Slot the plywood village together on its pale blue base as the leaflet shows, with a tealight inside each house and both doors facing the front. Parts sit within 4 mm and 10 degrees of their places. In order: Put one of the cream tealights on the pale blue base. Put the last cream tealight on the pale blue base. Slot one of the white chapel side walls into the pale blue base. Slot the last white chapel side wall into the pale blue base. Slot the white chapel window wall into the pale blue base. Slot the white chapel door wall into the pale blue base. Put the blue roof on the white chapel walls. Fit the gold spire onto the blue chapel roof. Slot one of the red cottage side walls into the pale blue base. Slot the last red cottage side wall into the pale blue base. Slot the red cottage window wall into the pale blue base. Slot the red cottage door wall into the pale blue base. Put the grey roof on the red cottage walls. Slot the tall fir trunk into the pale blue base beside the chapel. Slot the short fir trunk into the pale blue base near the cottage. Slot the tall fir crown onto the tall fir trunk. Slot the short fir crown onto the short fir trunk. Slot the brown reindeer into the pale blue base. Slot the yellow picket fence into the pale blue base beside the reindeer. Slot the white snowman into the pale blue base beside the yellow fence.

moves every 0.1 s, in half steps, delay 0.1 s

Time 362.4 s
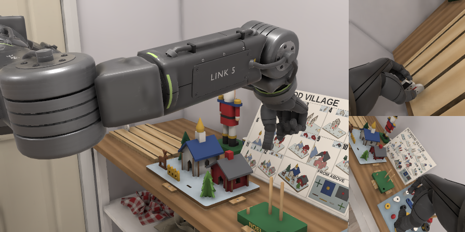C516 R543562408500600500555500583024t513514591i514565591m505536562r491534555l482533550e469526348 L445619650503600502416504445020t513477604i520445605m505445605r492466555l482467550e389541583

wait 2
Lt500495500i500504500m500504500
hold
Li500504500m500504500
Lt500496500i500505500m500505500
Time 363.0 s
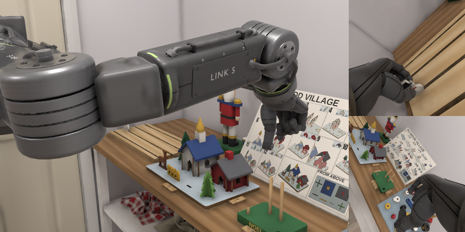C516 R543562408500600500555500583024t513514591i514565591m505536562r491534555l482533550e469526348 L445619650503600502416504445014t513474604i520447605m505447605r492466555l482467550e389541583

Lt500496500
Lt500496500i500505500m500505500
Lt500496500i500505500m500505500
Lt500496500i500505500m500505500
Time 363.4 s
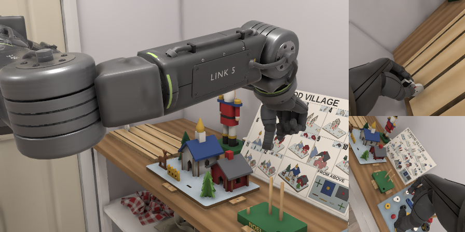C516 R543562408500600500555500583024t513514591i514565591m505536562r491534555l482533550e469526348 L445619650503600502416504445004t513470605i520453605m505453605r492466555l482467550e389541583

Lt500498499i499501499m500501499
Lt501491497i499503498m500502498r500500499l500500499
Lt501485494i498505497m500504496r500500497l500500498
Lt502484494i499506498m499506497
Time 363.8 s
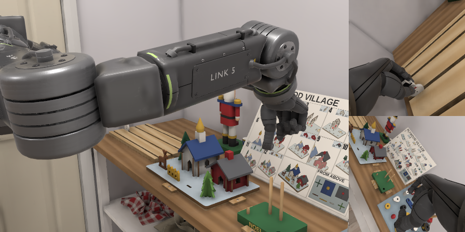C516 R543562408500600500555500583024t513514591i514565591m505536562r491534555l482533550e469526348 L445619650503600502416504445002t513469604i520454605m505454605r492466555l482467549e389541583

L500492498i498507498m499507497l501500498
L500484498t502487495r500500498l501500498
L498476498i498508497r500500498
L498470498r500500498l500500498
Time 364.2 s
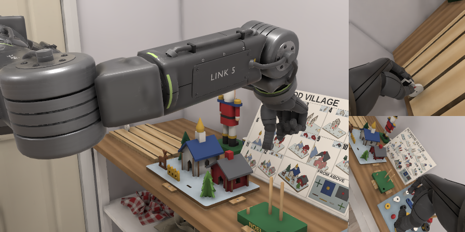C516 R543562408500600500555500583024t513514591i514565591m505536562r491534555l482533550e469526348 L445618650503600502416504445001t513468604i519454606m505454605r492466552l483467547e388540583

L498464498
L498460498t501486495r500500498l500500498
L498466498
hold
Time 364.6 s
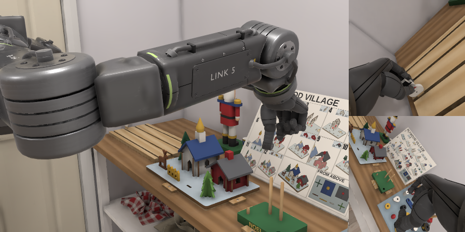C516 R543562408500600500555500583024t513514591i514565591m505536562r491534555l482533550e469526348 L445612650503600502416504445001t513468604i519454605m505454605r492466550l482467545e385536584

Li499507497r500499498l500499499
L498496498
hold
hold
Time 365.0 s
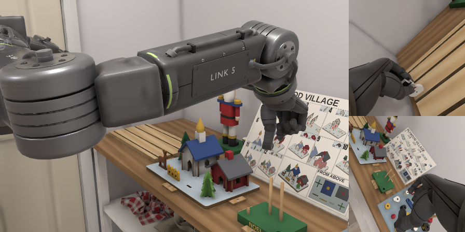C516 R543562408500600500555500583024t513514591i514565591m505536562r491534555l482533550e469526348 L445611650503600502416504445001t512468604i520454605m505454605r492466548l482466544e384535584

L506468483
L515440463r499499499l500499499
L523420440
L530418421
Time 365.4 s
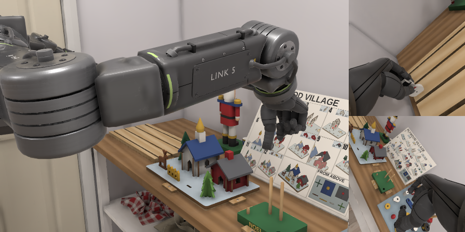C516 R543562408500600500555501583024t513514591i514565591m505536562r491534555l482533550e469526348 L446605647503600502416504445001t512468604i520454605m505454605r492465547l482465543e379529585

L538432405500500498500
L544452392
L547472386
L549486381500502498500
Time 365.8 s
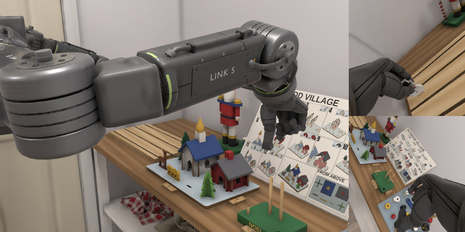C516 R543562408500600500555500583024t513514591i514565591m505536562r491534555l482533550e469526348 L453595632504600502416504445001t512468604i520454605m505454605r491465547l482465543e371525584

L550494379
L550496379
L550498379
L550498379500500498500
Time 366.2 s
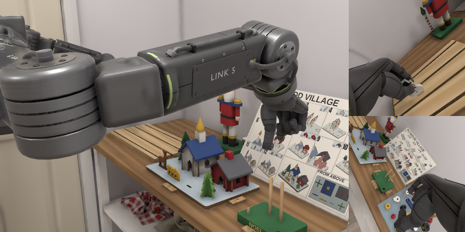C516 R543562408500600500555500583024t513514591i514565591m505536562r491534555l482533550e469526348 L462594612504600503416505446001t512468604i520454605m505454605r491465547l482465543e371525584

L550498379
L550500379e552496508
L548500379
L549498381500500498500
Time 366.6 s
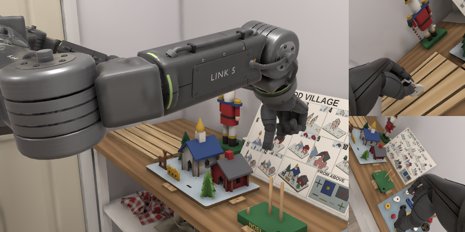C516 R543562408500600500555500583024t513514591i514565591m505536562r491534555l482533550e469526348 L471594592505600503416505446001t512468604i520454605m505454605r491465547l482465543e379525585

L549498381
L550498379500502498500
L550500379
L548500379e597506487
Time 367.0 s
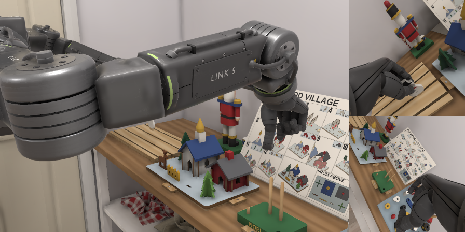C516 R543562408500600500555500583024t513514591i514565591m505536562r491534555l482533550e469526348 L480594572505600503416506446001t512468604i520454605m505454605r491465547l482465543e392526585

L549498381e604504480
L548498379e607504474
L549498381500500498500
L548500379
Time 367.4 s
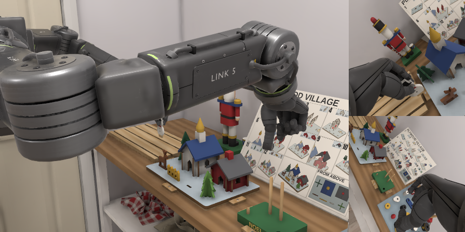C516 R543562408500600500555500583024t513514591i514565591m505536562r491534555l482533550e469526348 L487594555506600503416506447001t512468604i520454605m505454605r491465547l482465543e405527582

L549500381500502498500e608512449
L549502381e612494438
L544510390500502498500e614478426
L539520399e606470423
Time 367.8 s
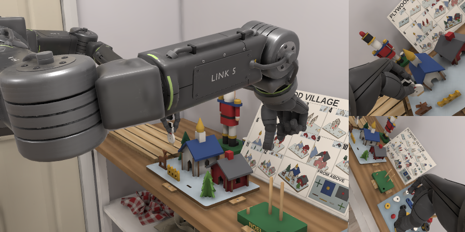C516 R543562408500600500555500583024t513514591i514565591m505536562r491534555l482533550e469526348 L496594535506600503415507447001t512468604i520454605m505454605r491465547l482465543e424529575

L534532416e588484426
Re503504504 L528542431e569504435
L520548448e550522446
L514554457500500498500
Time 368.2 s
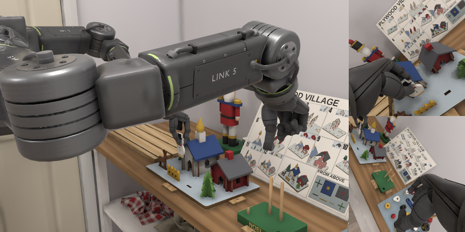C516 R543562408500600500555500583024t513514591i514565591m505536562r491534555l482533550e469526348 L503600519507600503415507447001t512468604i520454605m505454605r491465547l482465543e442527561

L513552466
L511554468
L510552470
L508548472
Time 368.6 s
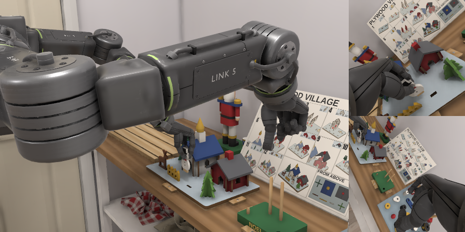C516 R543562408500600500555500583024t513514591i514565591m505536562r491534555l482533550e469526348 L506609512507600503415508447001t512468604i520454605m505454605r491465547l482465543e446533555

L505534481
hold
hold
hold
